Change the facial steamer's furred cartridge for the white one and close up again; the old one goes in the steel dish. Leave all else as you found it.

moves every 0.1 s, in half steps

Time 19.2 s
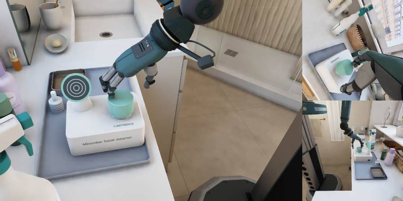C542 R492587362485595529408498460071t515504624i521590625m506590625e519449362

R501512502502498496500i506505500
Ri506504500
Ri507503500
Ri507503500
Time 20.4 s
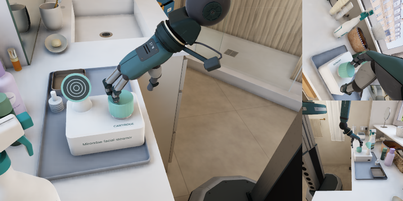C542 R494587359484595528409497458071t515504624i524590625m506590625e519449360

R523514500
R522514503
R523512507
R521512511504500495500i504498500
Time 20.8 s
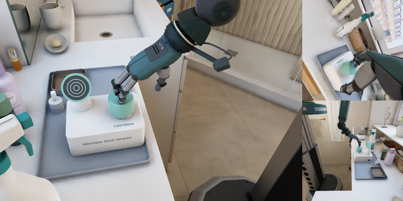C542 R498587360484595528409497458074t515504624i525597625m506590625e519449360

R518512517504502495500i503495500
R516510521502504493500i502492501
R509508526502504493500i501488502
R503496523502504493500i499485502
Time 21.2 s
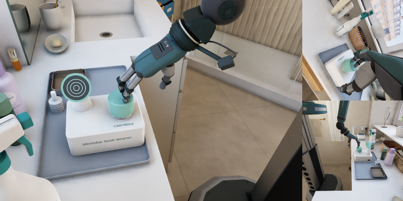C542 R501586362486595528408498461074t515504624i528597624m506590625e519449361

R499478518501504494500i498485502
R490476510494510495500i498490501
R481486502485520496500i497501500
R476496498479526499500i498505499
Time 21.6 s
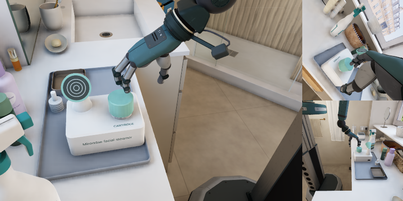C542 R498583363491597522404498471069t515504624i525586626m506590625e520444363

R475498497476528498500
R476500495477528500500
R479502496477528503500
R478500494478528504500
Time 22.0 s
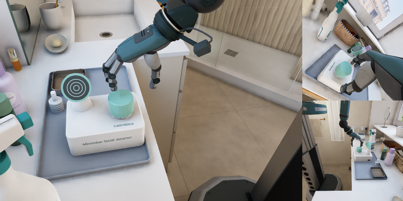C542 R493583361494600506400494494070t515504624i524589625m506590625e520444364

R478500494478526504500
R480502493476526505500
R481502495478526507500
R484504495477526510500
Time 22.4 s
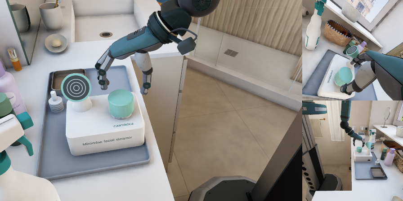C542 R488583359489599490402490515070t515504624i524589625m506590625e520446364

R488510497477524510500
R493518500480522513500
R500524503479522516500
R504528502478522517500
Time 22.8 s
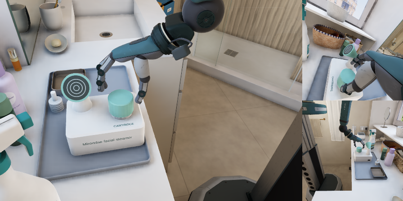C542 R487587358476594476407485534070t515504624i524589625m506590625e518454365

R504530502479520519500
R505528504482516519500
R505524504483514518500
R504514502488510511500
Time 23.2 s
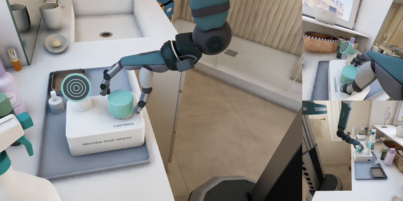C542 R487593358461586468414479547070t515504624i524589625m506590625e517467365

hold
hold
R500500500500500500500t500503500i499496500m500498500
Rt500512500i499487500m500488500
